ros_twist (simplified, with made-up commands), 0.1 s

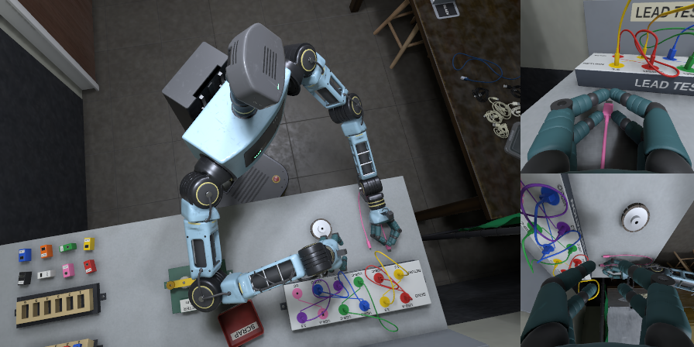R 487 -145 216, 34 33 -88, -70 71 0, 29, tips 19 -23 131, 19 23 131, -19 23 131, -19 -24 131. L 670 22 26, 78 -60 -20, -61 -79 0, 0, tips 19 9 127, 19 -4 125, -19 -13 128, -19 13 129. Base. Camera 290 -283 1209, -14 21 -97, 83 56 0

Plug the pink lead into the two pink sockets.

right_twist: {linear: {x: 0.000, y: 0.000, z: 0.000}, angular: {x: 0.00, y: 0.00, z: 0.00}}
right_gripper: {position: 0.030}
right_thumb: {thumb_x: 0.000, thumb_y: 0.000, thumb_z: 0.000}
right_index: {index_x: 0.000, index_y: 0.000, index_z: 0.000}
right_middle: {middle_x: 0.000, middle_y: 0.000, middle_z: 0.000}
right_ring: {ring_x: 0.000, ring_y: 0.000, ring_z: 0.000}
left_twist: {linear: {x: 0.004, y: 0.001, z: -0.010}, angular: {x: 0.00, y: 0.00, z: 0.00}}
left_gripper: {position: 0.000}
left_thumb: {thumb_x: 0.000, thumb_y: 0.308, thumb_z: 0.186}
left_index: {index_x: 0.000, index_y: -0.448, index_z: 0.325}
left_middle: {middle_x: 0.000, middle_y: -0.442, middle_z: 0.327}
left_ring: {ring_x: 0.000, ring_y: 0.443, ring_z: 0.328}
cmd_vel: {linear: {x: 0.000, y: 0.000}, angular: {z: 0.00}}
